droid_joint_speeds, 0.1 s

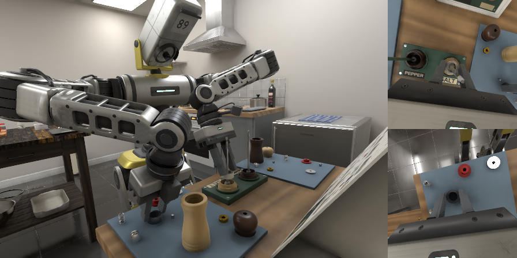R joints 91 39 -104 88 -72 95 -138, 407 -205 32, -42 -5 -91, -11 99 -1, 31. L joints 105 13 -109 112 -107 77 109, 419 6 74, 42 4 -91, 11 -99 0, 32. Torso joints 383. Base. Camera 792 -356 284, -81 56 -19, 58 81 -5

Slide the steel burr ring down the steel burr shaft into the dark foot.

[0.02, 0.01, 0.01, 0.00, 0.02, 0.03, 0.00, 0.75, 0.03, -0.06, -0.16, -0.04, -0.03, -0.15, 0.06, 0.76, -0.015, 0.000, 0.000, 0.00]
